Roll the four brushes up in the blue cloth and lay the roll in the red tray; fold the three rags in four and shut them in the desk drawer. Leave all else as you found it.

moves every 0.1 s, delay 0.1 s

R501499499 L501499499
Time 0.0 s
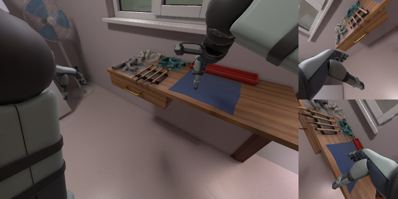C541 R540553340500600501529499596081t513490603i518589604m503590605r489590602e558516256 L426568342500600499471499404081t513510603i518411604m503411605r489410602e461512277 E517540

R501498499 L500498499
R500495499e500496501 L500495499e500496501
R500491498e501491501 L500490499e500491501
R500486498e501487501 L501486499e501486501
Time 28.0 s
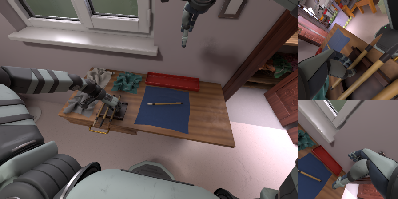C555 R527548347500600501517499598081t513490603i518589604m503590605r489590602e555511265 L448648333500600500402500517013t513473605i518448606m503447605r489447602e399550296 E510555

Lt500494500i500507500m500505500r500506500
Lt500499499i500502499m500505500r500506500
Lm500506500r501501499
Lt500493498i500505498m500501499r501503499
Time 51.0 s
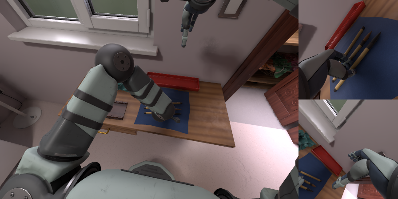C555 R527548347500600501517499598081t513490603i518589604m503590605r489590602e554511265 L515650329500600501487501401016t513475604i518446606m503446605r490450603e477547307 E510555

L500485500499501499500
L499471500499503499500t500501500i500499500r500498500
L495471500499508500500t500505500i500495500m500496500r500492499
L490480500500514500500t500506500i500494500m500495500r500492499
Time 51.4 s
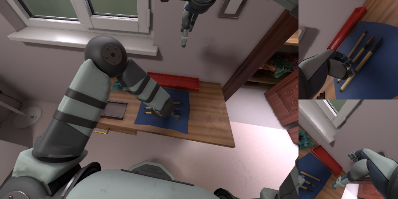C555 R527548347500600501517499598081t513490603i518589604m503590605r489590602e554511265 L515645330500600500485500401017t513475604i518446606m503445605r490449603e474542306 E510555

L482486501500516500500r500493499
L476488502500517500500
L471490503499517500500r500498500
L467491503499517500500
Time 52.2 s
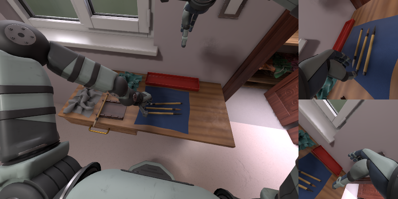C555 R527548347500600501517499598081t513490603i518589604m503590605r489590602e555511265 L493635332501600499439499421028t513481604i518440606m503441605r490440602e432535306 E510555

L466498502500518500500e450512484
L466499503500517500500e456512483
L465500503500517501500e462513482
L464500503501518501500
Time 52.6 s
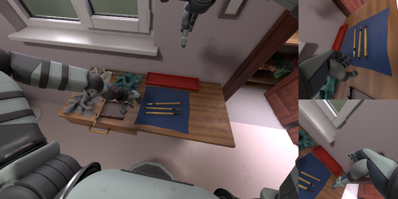C555 R527548347500600501517499598081t513490603i518589604m503590605r489590602e555511265 L478634333500600499421499439028t513481604i518440606m503441605r490440602e410540299 E510555

L462500503500518500500
L461499503500517500500
L461499502500517501500
L462499502500517501500
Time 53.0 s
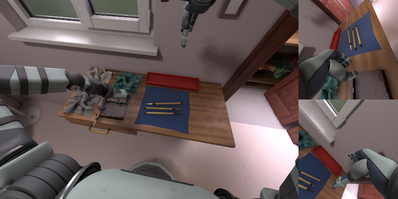C555 R527548347500600501517499598081t513490603i518589604m503590605r489590602e555511265 L462634335501600499408500461028t513481604i518440606m503441605r490440602e397544290 E510555

L463500503500517501500
L463500503500517501500
L465499502500517501500
L467499502500517500500
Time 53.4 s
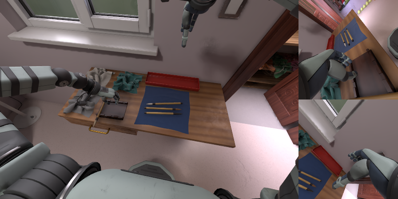C555 R527548347500600501517499598081t513490603i518589604m503590605r489590602e555511265 L445634337500600499401500485028t513481604i518440606m503441605r490440602e392545286 E510555

L470500501500517500500
L473503501500516501500
L477516501500514501500
L481528500500512501500
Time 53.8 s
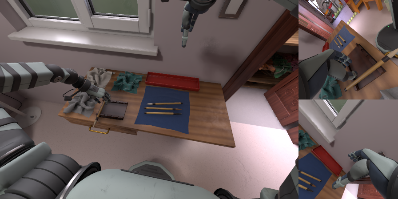C555 R527548347500600501517499598081t513490603i518589604m503590605r489590602e555511265 L434635338500600500400500507028t513481604i518440606m503441605r490440602e394544287 E510555

L489522499500507500500
hold
L501499499
hold
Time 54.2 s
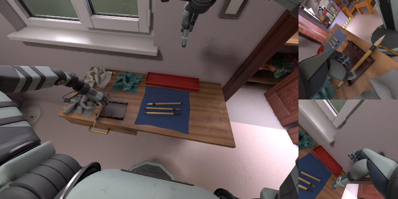C556 R527548347500600500517499598081t513490603i518589604m503590605r489590602e555511265 L429643338500600500402500518028t513481604i518440606m503441605r490440602e397548292 E510555

L501499499
L501503499
L501506499
L501508499500499501500
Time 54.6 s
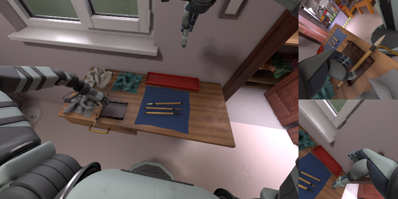C555 R527548347500600501517499598081t513490603i518589604m503590605r489590602e555511265 L429644338500600500402500518028t513481604i518440606m503441605r490440602e396548293 E510555

L501507499
L501504498
L500501498501500500500
hold
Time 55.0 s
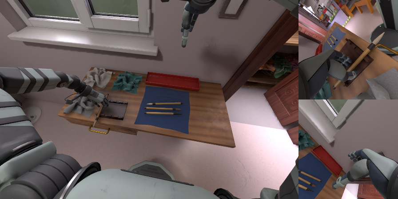C555 R527548347500600501517499598081t513490603i518589604m503590605r489590602e555511265 L429647338499600499401499517028t513481604i518440606m503441605r490440602e397550294 E510555

hold
L501499499
hold
L502498499
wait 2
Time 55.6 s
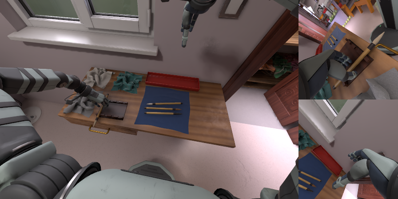C555 R527548347500600501517499598081t513490603i518589604m503590605r489590602e555511265 L429647338499600500401499517028t513481604i518440606m503441605r490440602e397550293 E510555

L501499498
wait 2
Lt500497500i500505500m500503500r500503500
Lt500493500i500506500m500506500r500507500
Lt500490500i500506499m500509500r500510500
Lt500496500i500506499m500504500r500505500
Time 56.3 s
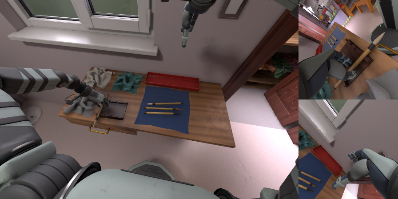C555 R527548347500600501517499598081t513490603i518589604m503590605r489590602e555511265 L429647338499600500401499517022t513478604i518444606m503443605r490443602e397549293 E510555

Lt500496500i500505500m500505500r500504500
Lt500498499i500501500m500501500
Lt500491497i499503499m500503499
Lt501485494i499508497m500504498r500504500
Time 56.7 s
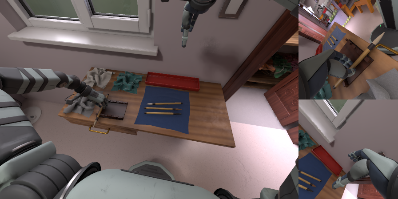C555 R527548347500600501517499598081t513490603i518589604m503590605r489590602e555511265 L429647338499600500401499517011t513473605i518449605m503449605r490449602e397549293 E510555

Lt502483493i499510496m501505497
L501499499t502484494r500503499
Lm500505498r500504498
hold
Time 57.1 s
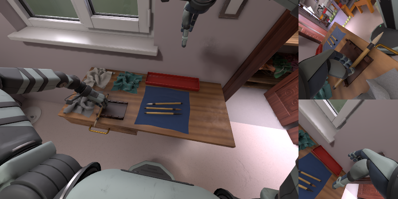C555 R527548347500600501517499598081t513490603i518589604m503590605r489590602e555511265 L429647338499600500401499517006t513469603i517450604m504450604r489451603e397549293 E510555

hold
L501501499500500499500r501502499
L501503499
L500503499
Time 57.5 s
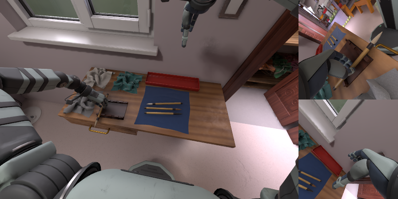C555 R527548347500600501517499598081t513490603i518589604m503590605r489590602e555511265 L429647338499600500401499517006t513469603i517451604m503451604r489453602e396550294 E510555

hold
hold
L500497499
L500491499e498498497
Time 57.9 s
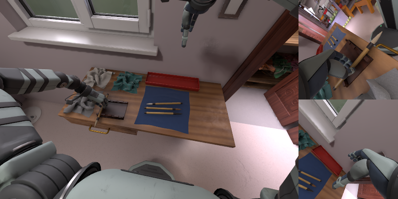C555 R527548347500600501517499598081t513490603i518589604m503590605r489590602e555511266 L429647338500600500402500517006t513470603i517451604m503451604r490453601e396550294 E510555

L500487499e498496496
L500486498t501484494i500510497r499500500e499495496
L501490498e500497498
hold
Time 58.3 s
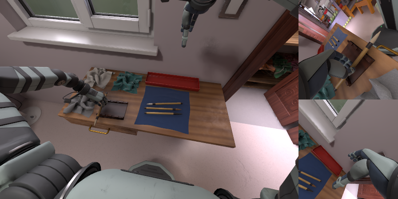C555 R527548347500600501517499598081t513490603i518589604m503590605r489590602e555511265 L429643338500600500401500517006t513469603i517450605m503451604r490453601e396548291 E510555

hold
hold
Lt501490496i500506498r501500500
Lt500510504i500497502m500497503r501498501
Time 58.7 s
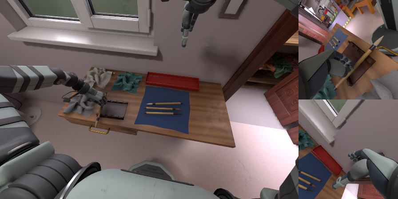C555 R527548347500600501517499598081t513490603i518589604m503590605r489590602e555511265 L429642338500600500401500517000t513461601i517454604m503454603r489453601e395548291 E510555

Lm500496502
hold
Li500499500m500499500
Lt500501500
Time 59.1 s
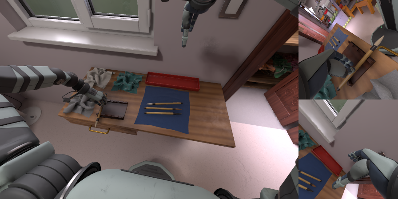C555 R527548347500600501517499598081t513490603i518589604m503590605r489590602e555511265 L429642338500600500401500517004t513469604i517452606m503451605r490451602e395548291 E510555

hold
Lt500501500i500499500m500499500r500499500
Lt500504500i500496500m500496500r500495500
L501500499t500508500i500492500m500493500r500492500
Lt500508500i500491500m500492500r500492500
